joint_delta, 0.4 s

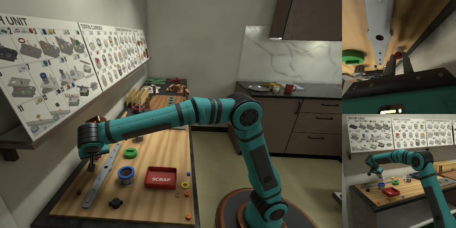R joints -10 21 81 -38 70 84, 916 16 70, 27 -53 -80, 89 45 0, 19. Camera 575 646 579, 1 -91 -42, -100 -2 2

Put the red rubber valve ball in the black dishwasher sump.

R508491506506506493493
